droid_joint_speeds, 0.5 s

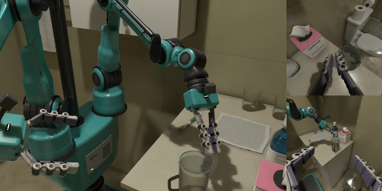R joints 65 1 120 69 111 97, 361 -354 250, 64 69 -34, 65 -72 -24, 116. L joints -19 13 117 23 53 154, 594 -102 155, 47 -49 -73, -64 -76 11, 9. Torso joints 50. Camera 708 -668 591, -45 77 -45, 87 50 -1

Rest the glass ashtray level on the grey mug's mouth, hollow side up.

[0.00, 0.00, 0.00, 0.00, 0.00, 0.00, 0.00, 0.00, 0.03, 0.04, 0.00, 0.01, 0.00, 0.96, 0.000]
